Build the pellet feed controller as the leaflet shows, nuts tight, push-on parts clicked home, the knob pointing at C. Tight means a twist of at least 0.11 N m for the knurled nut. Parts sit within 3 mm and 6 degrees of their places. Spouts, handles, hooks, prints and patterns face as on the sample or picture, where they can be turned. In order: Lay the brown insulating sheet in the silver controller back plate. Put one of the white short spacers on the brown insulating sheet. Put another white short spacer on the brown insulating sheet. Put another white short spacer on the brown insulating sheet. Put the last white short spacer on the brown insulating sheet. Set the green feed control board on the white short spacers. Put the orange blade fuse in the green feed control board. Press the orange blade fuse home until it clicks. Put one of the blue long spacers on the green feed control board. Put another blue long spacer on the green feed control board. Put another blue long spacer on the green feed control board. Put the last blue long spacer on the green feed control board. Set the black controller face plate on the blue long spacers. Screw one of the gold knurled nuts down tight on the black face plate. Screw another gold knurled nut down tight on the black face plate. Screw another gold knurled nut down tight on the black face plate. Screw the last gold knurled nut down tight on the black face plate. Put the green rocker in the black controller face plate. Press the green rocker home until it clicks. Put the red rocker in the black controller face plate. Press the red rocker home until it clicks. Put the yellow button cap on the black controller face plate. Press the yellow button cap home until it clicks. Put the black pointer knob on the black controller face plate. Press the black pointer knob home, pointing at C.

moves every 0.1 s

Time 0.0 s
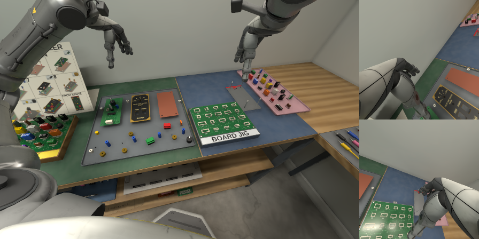C549 R548548345500600500522500598104t509490633i525612635m507613635r489613631e622518291 L445554374500600500478500402104t509510633i525388635m506387635r489387631e374552313 E513548

R501499499 L501499498
R501498499 L501497498
R500493498e500495501 L501493499e502495502
R500487498e500489501 L500487499e501488501
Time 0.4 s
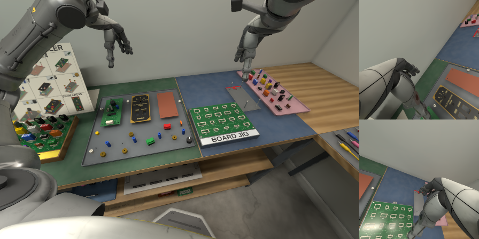C549 R548548345500600500522500598104t509490633i525612635m507613635r489613631e622519291 L445554374500600500478500402104t509510633i525388635m506387635r489387631e374553313 E513548

R501481498e500483501 L500481498e501483501
R501477498e500480500 L501476498e502479502
R501474498e499478500 L501473498e503477503
R501476499e499480501 L501476499e503480503
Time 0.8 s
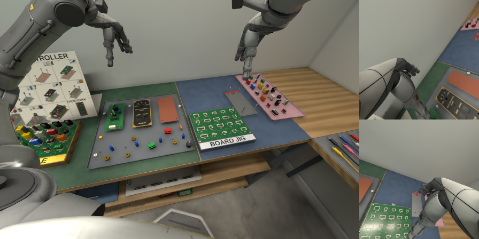C549 R548547345500600500522500598104t509490633i525612635m507613635r489613631e622518291 L445552374500600500478500402104t509510633i525388635m506387635r489387631e374552314 E513548

R501477499e500480501 L501477499e502480503
R501478499e500480501 L501477499e502479502
R501478498e500480501 L501477498e501479501
R500477498e500479501 L501476498e501479502
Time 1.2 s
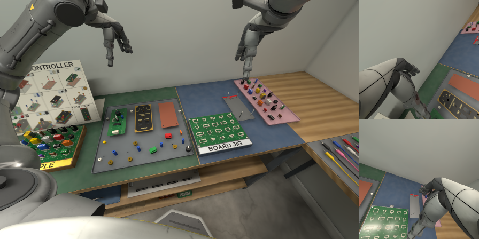C549 R548547345500600500522500598104t509490633i525612635m507613635r489613631e622518291 L445552374500600500478500402104t509510633i525388635m506387635r489387631e375553314 E513548

R500477498e500479501 L500476498e502479502
R501476499e500478500 L500476498e502478502
R501477499e500480500 L501478499e502479502
R501480498e500482501 L501480499e502482502
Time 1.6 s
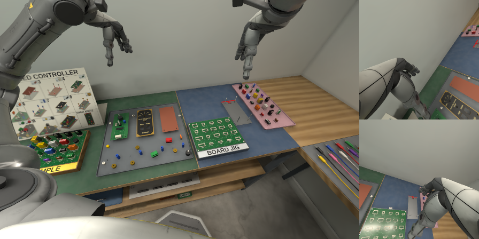C549 R548546345500600500522500598104t509490633i525612635m507613635r489613631e622518290 L445552374500600500478500402104t509510633i525388635m506387635r489387631e375552314 E513548

R501479498e500482501 L501479498e502481502
R501479499e500481501 L501478498e502480502
R501479498e500481501 L501478498e502480502
R501480498e500481501 L501479498e501480501
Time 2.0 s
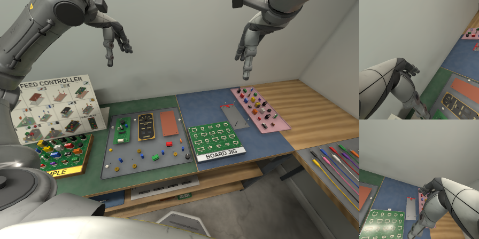C549 R548547345500600500522500598104t509490633i525612635m507613635r489613631e622518290 L445552374500600500478500402104t509510633i525388635m506387635r489387631e375553314 E513548

R501483498e501483501 L501483498e500483500
R501489499e501488501 L501489499e501488500
L501495499
hold
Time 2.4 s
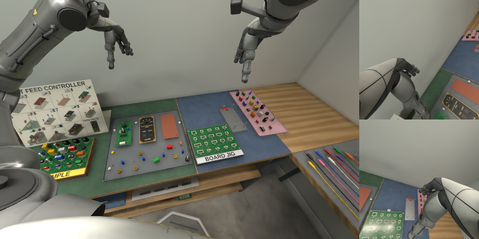C549 R548549345500600500522500598104t509490633i525612635m507613635r489613631e622518291 L445554374500600500478500402104t509510633i525388635m506387635r489387631e374553313 E513548

hold
hold
hold
hold
B499500506
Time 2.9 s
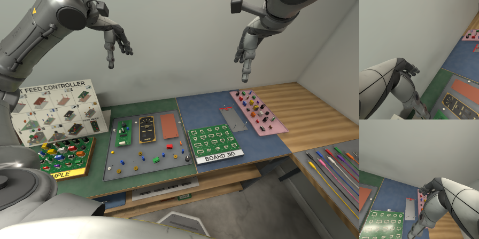C549 R548549345500600500522500598104t509490633i525612635m507613635r489613631e622518291 L445554374500600500478500402104t509510633i525388635m506387635r489387631e374552313 E513548

B499499518
B498498531
B497498542
B496498552
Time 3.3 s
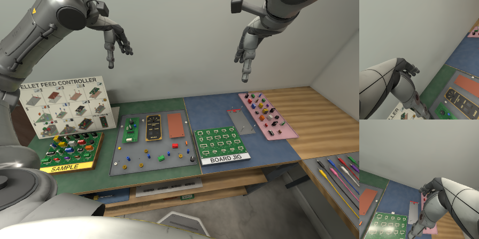C549 R548549345500600500522500598104t509490633i525612635m507613635r489613631e622518290 L445554374500600500478500402104t509510633i525388635m506387635r489387631e374552313 E513548

B495497561
B494496569
B494496574
B494496577
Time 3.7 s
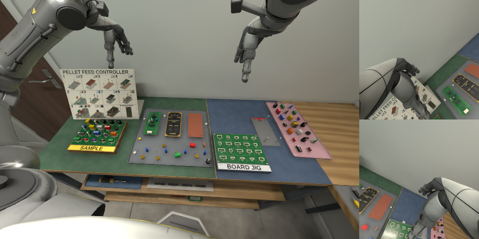C549 R548549345500600500522500598104t509490633i525612635m507613635r489613631e622518290 L445554374500600500478500402104t509510633i525388635m506387635r489387631e374552313 E513548

R501499498 B494496577
B495496575
B495496571
B495496565
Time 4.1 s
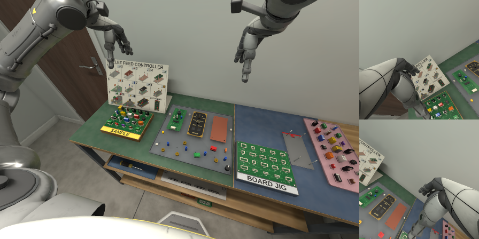C549 R548549345500600500522500598104t509490633i525612635m507613635r489613631e622518290 L445554374500600500478500402104t509510633i525388635m506387635r489387631e374552313 E513548

B495497558
B496498549
B497498537
B498499525
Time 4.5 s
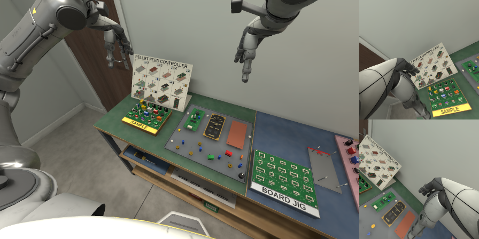C549 R548548345500600500522500598104t509490633i525612635m507613635r489613631e623518291 L445554374500600500478500402104t509510633i525388635m506387635r489387631e375552313 E513548

B499499512
hold
hold
hold
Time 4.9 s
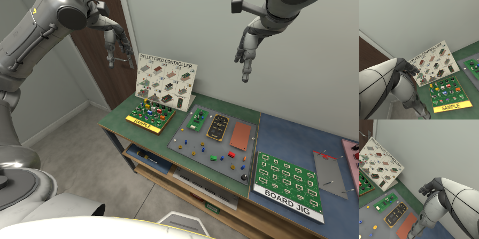C549 R548549345500600500522500598104t509490633i525612635m507613635r489613631e622518290 L445554374500600500478500402104t509510633i525388635m506387635r489387631e374552313 E513548

hold
hold
hold
hold
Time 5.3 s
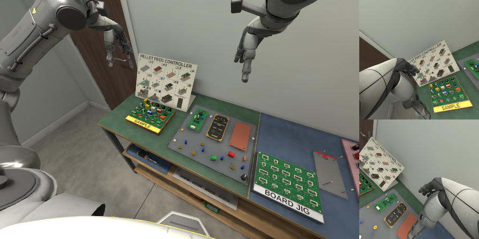C549 R548549345500600500522500598104t509490633i525612635m507613635r489613631e622518291 L445554374500600500478500402104t509510633i525388635m506387635r489387631e374552313 E513548

hold
E496500
E478500
E448500
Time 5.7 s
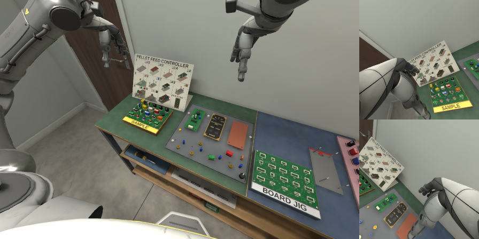C549 R543549347500600500517500598104t509490633i525612635m507613635r489613631e619518296 L438554371500600500482500402104t509510633i525388635m506387635r489387631e370552307 E510548

E414500
E386500
E370500
E369500
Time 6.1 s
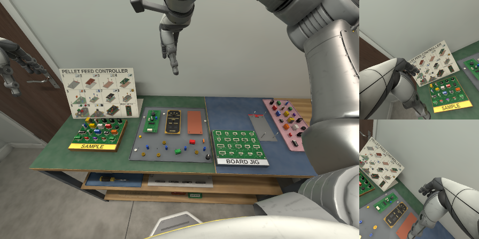C549 R483549353500600500470500596104t509490633i525612635m507613635r489613631e574518343 L379554327500600500530500404104t509510633i525388635m506387635r489387631e348552239 E483548

E383500
E411500
E447500
hold
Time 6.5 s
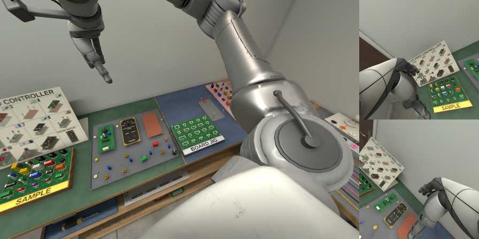C549 R439549338500600500438500578104t509490633i525612635m507613635r489613631e528518362 L352554277500600500562500422104t509510633i525388635m506387635r489387631e354552183 E462548

hold
hold
hold
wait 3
R502500499499501500500
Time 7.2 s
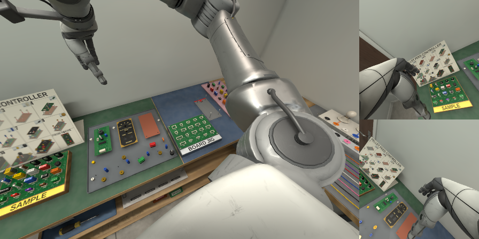C549 R437549337500600500437500577104t509490633i525612635m507613635r489613631e526518362 L351554274500600500563500423104t509510633i525388635m506387635r489387631e355552181 E461548

R501502498497502501500
R500505497495504502500e500501500
R499509495492507503500e501500500
R499511493489511504500e500501500
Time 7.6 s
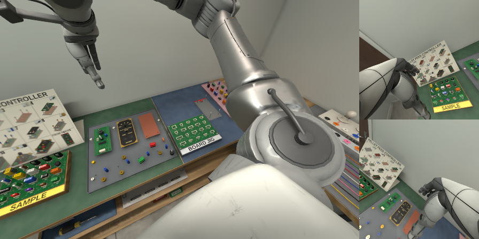C549 R436552335497599490443506582104t509490633i525612635m507613635r489613631e526518362 L351554274500600500563500423104t509510633i525388635m506387635r489387631e355552181 E461548

R498513492486514504500e501502501
R497515492484516504500e502502501
R497517492482519505500e503502501
R497518491479523505500e503502501
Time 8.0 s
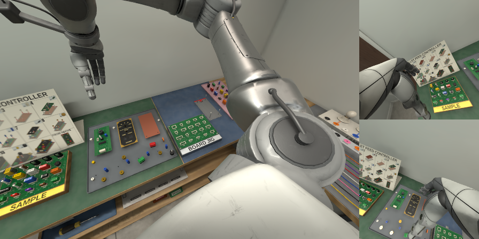C549 R434559331485594468465525590104t509490633i525612635m507613635r489613631e527518362 L351554274500600500563500423104t509510633i525388635m506387635r489387631e355552181 E461548

R497519491477527504500e503502501
R497520493476531503500e503502501
R497520495474534502500e503503501
R497521497473538501500e503503501
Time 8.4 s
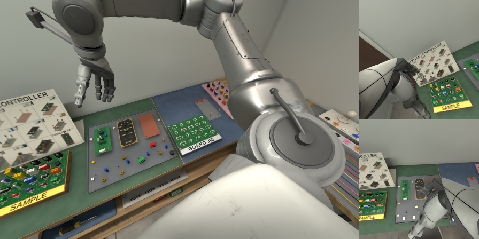C549 R430567327461577449507558582104t509490633i525612635m507613635r489613631e529519363 L351554274500600500563500423104t509510633i525388635m506387635r489387631e355552181 E461548

R498522500473542499500e503503501
R499522503472546497500e504502501
R500522506472548495500e504502501
R501522510472550493500e504503501
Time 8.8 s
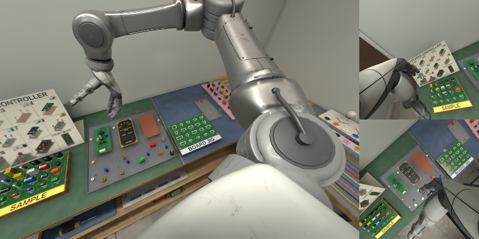C549 R428576329431560459552580530104t509490633i525612635m507613635r489613631e531519363 L351554274500600500563500423104t509510633i525388635m506387635r489387631e355552181 E461548

R503523513472553491500e504503501
R506524516472554489500e505502501
R508525518473555488500e507504502
R510526519474555487500e505503501
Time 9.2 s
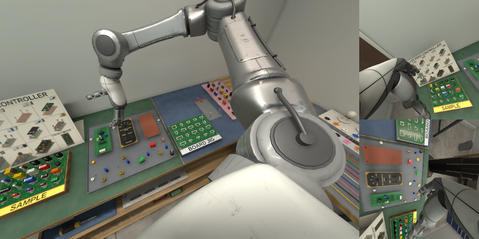C549 R429588338422563497555566449104t509490633i525612635m506613635r489613631e534520364 L351554274500600500563500423104t509510633i525388635m506387635r489387631e355552181 E461548

R511525519474554486500e505503501
R512524519475554485500e504503501
R514524519476553485500e504503501
R514522519477550486500e505503501
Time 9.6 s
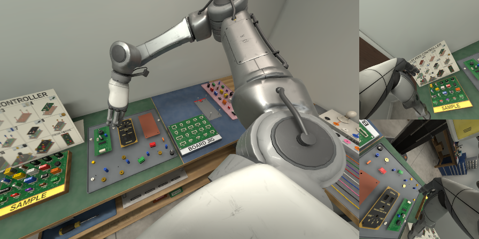C549 R435599347449583524504530405104t509490633i525612635m506613635r489613631e536520364 L351554274500600500563500423104t509510633i525388635m506387635r489387631e355552181 E461548

R514520519478548487500e505504501
R513519519479545488500e504504501
R512517518481542489500e505503501
R512514516483538490500
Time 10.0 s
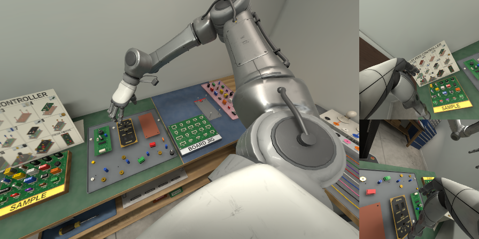C549 R441608356481596519445506417104t509490633i525612635m506613635r489613631e539521364 L351554274500600500563500423104t509510633i525388635m506387635r489387631e355552181 E461548

R511513515485534492500
R509511514487530493500
R508509512489525494500
R507507510492521496500
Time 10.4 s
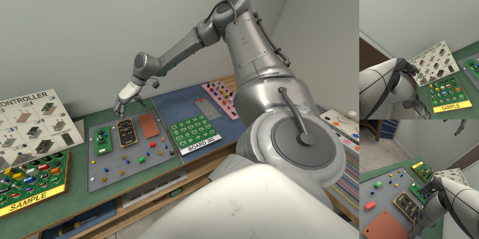C549 R445613361497600505415500447104t509490633i525612635m506613635r489613631e541521364 L351554274500600500563500423104t509510633i525388635m506387635r489387631e355552181 E461548

R505505508494516497500
R504503505496510498500
R503501502498505499500
R502500500
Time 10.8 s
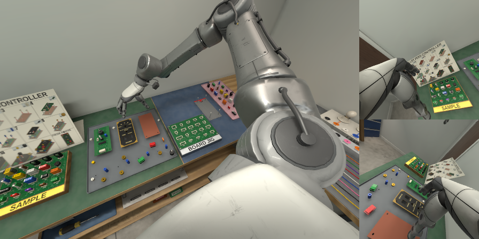C549 R447614363500600500409500459104t509490633i525612635m506613635r489613631e542521364 L351554274500600500563500423104t509510633i525388635m506387635r489387631e355552181 E461548

hold
hold
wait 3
R502498498
hold
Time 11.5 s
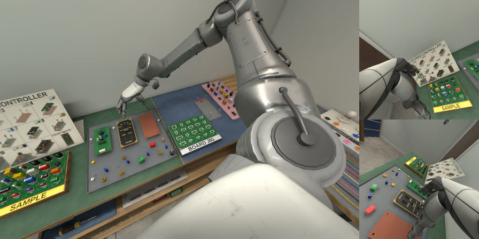C549 R447614363500600500409500459104t509490633i525612635m506613635r489613631e543521364 L351554274500600500563500423104t509510633i525388635m506387635r489387631e355552181 E461548

hold
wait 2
Rr500496501
Rr499475498
Ri501500500r499439478
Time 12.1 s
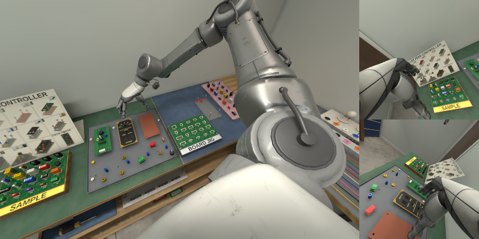C549 R447614363500600500409500459104t509490633i525612635m506613635r488597631e543521364 L351554274500600500563500423104t509510633i525388635m506387635r489387631e355552181 E461548

Rr500436450
Rr502459444
Rr502488461
Rr501500485
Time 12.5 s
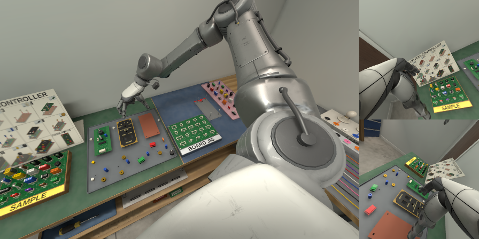C549 R447614363500600500409500459104t509490633i526612635m506613635r489543574e543521364 L351554274500600500563500423104t509510633i525388635m506387635r489387631e355552181 E461548

Rr500500496
R502502501t501504501i500497501m500498500
R505511506t501508501i500494501m500494500r500500499
R509521510t502510500i500491500m500491500
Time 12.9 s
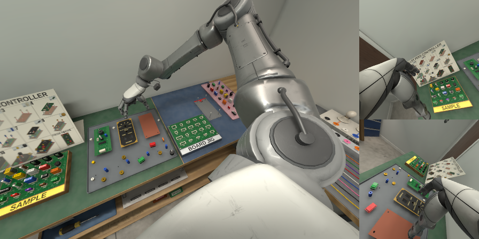C549 R448618365500600500409500458096t510496634i526607636m506609635r489543572e543523365 L351554274500600500563500423104t509510633i525388635m506387635r489387631e355552181 E461548

R513530515t502511500i500490500m500489500
R514534517t501509500i500491499m500489500
R513533515500500501500t501504500i500496500m500495500
R510529510t500503500i500496500m500495500
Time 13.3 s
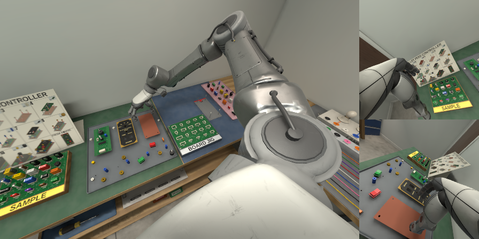C549 R453632371499600499409499458076t511505634i526598635m506598635r489543571e545534366 L351554274500600500563500423104t509510633i525388635m506387635r489387631e355552180 E461548

R506523506t500504500i500499500m500498500
R504517503t500499500i500501500m501500500
R502509500t500499500i500499500m501500500
Rt500499500m500499500
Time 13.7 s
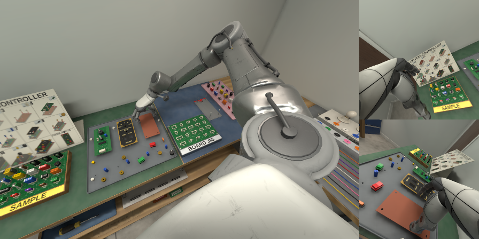C549 R454638372499600500409499458075t511506634i526597636m507597635r489543571e545540367 L351554274500600500563500423104t509510633i525388635m506387635r489387631e355552180 E461548

hold
hold
R501509499
R501520499
R501523499
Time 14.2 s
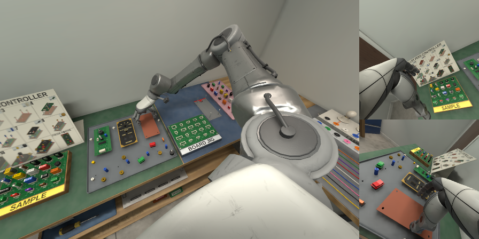C549 R454642372499600500409499458073t511506634i526596636m507596635r489543571e545543367 L351554274500600500563500423104t509510633i525388635m506387635r489387631e355552181 E461548

R501519500
R501514499
R501510499
R501505499
